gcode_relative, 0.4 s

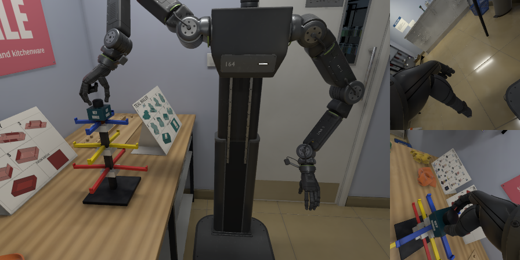R 271 -508 1174, -1 0 -100, 55 -84 -1, 40, tips 13 13 105, 20 66 106, 5 66 105, -8 34 55, -18 33 50. L 170 268 716, 0 0 -100, -100 0 0, 81, tips 13 10 103, 18 -89 104, 3 -90 105, -11 -90 102, -24 -88 86. Base. Camera 1001 -115 1386, -92 -8 -39, -8 100 -2

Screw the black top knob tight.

T1 G91 G1 X-0.7 Y0.3 Z0.1 A0.0 B-0.1 C2.2 S39.6
T2 G91 G1 X-0.4 Y-0.2 Z0.2
